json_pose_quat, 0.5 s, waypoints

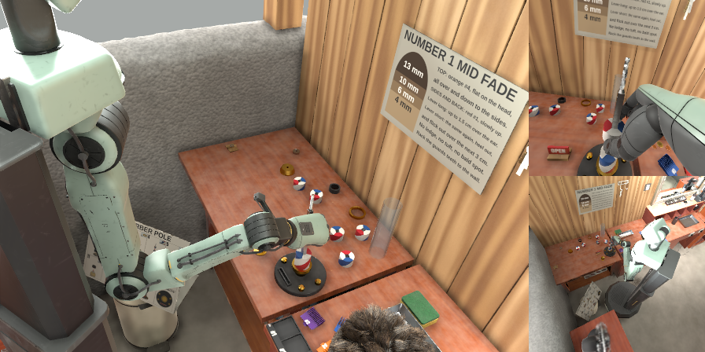R 463 -294 952, 47 18 -86, 63 -75 18, 26, tips 21 25 149, 20 86 150, 8 55 75, -14 52 67. Base. Camera -323 -575 1836, 68 37 -64, 51 -86 5
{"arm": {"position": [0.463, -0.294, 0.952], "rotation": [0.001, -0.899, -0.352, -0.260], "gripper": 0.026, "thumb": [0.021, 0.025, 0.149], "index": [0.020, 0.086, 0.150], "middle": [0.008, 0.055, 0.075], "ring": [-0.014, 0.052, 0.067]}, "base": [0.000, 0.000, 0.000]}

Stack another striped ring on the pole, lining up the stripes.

{"arm": {"position": [0.463, -0.294, 0.915], "rotation": [0.000, -0.899, -0.351, -0.260], "gripper": 0.011, "thumb": [0.022, 0.034, 0.147], "index": [0.021, 0.077, 0.148], "middle": [0.008, 0.054, 0.076]}}
